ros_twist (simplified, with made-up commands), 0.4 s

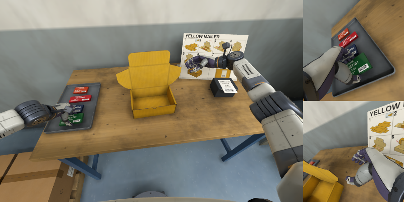R 745 -247 171, -12 86 -50, 99 14 0, 54, tips 15 12 124, 21 81 126, 4 82 125, -12 82 122, -27 84 109. L 497 404 36, 0 0 -100, -99 -14 0, 53, tips 15 -14 124, 21 -82 125, 4 -82 125, -12 -82 122, -27 -79 109. Base. Head -2 49. Camera 129 -2 580, 66 -2 -75, -3 -100 0

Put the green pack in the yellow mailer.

right_twist: {linear: {x: 0.000, y: 0.000, z: 0.000}, angular: {x: 0.00, y: 0.00, z: 0.00}}
right_gripper: {position: 0.054}
right_thumb: {thumb_x: 0.000, thumb_y: 0.000, thumb_z: 0.000}
right_index: {index_x: 0.000, index_y: 0.000, index_z: 0.000}
right_middle: {middle_x: 0.000, middle_y: 0.000, middle_z: 0.000}
right_ring: {ring_x: 0.000, ring_y: 0.000, ring_z: 0.000}
right_little: {little_x: 0.000, little_y: 0.000, little_z: 0.000}
left_twist: {linear: {x: 0.041, y: -0.171, z: 0.106}, angular: {x: 0.00, y: 0.00, z: 0.00}}
left_gripper: {position: 0.038}
left_thumb: {thumb_x: 0.000, thumb_y: 0.000, thumb_z: 0.000}
left_index: {index_x: 0.000, index_y: 0.000, index_z: 0.000}
left_middle: {middle_x: 0.000, middle_y: 0.000, middle_z: 0.000}
left_ring: {ring_x: 0.000, ring_y: 0.000, ring_z: 0.000}
left_little: {little_x: 0.000, little_y: 0.000, little_z: 0.000}
cmd_vel: {linear: {x: 0.000, y: 0.000}, angular: {z: 0.000}}
head: {pan: 0.00, tilt: 0.00}
